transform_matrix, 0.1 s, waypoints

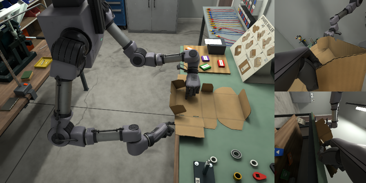R 455 -237 824, 84 6 -54, 23 86 45, 0, tips 33 77 95, 26 109 122, 5 40 64, -11 37 59, -27 36 54. L 543 14 853, -8 -31 -95, 3 95 -32, 0, tips 21 -44 81, 21 -49 125, 5 -44 74, -11 -40 66, -27 -38 60. Base. Camera 367 -829 1660, -10 73 -67, 99 9 -5
right matrix: -0.489 0.228 0.842 0.455 0.499 0.865 0.055 -0.237 -0.716 0.447 -0.536 0.824; gripper: 0.000; thumb: 0.033 0.077 0.095; index: 0.026 0.109 0.122; middle: 0.005 0.040 0.064; ring: -0.011 0.037 0.059; little: -0.027 0.036 0.054
left matrix: -0.997 0.026 -0.078 0.543 0.049 0.948 -0.314 0.014 0.066 -0.317 -0.946 0.853; gripper: 0.000; thumb: 0.021 -0.044 0.081; index: 0.021 -0.049 0.125; middle: 0.005 -0.044 0.074; ring: -0.011 -0.040 0.066; little: -0.027 -0.038 0.060
base: 0.000 0.000 0.000

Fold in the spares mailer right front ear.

right matrix: -0.651 0.134 0.748 0.464 0.491 0.825 0.279 -0.226 -0.580 0.548 -0.603 0.844; thumb: 0.033 0.078 0.095; index: 0.026 0.110 0.121; ring: -0.011 0.038 0.059; little: -0.027 0.036 0.055
left matrix: -0.997 0.023 -0.078 0.540 0.046 0.950 -0.308 0.011 0.068 -0.311 -0.948 0.843; index: 0.021 -0.059 0.127; little: -0.026 -0.037 0.061
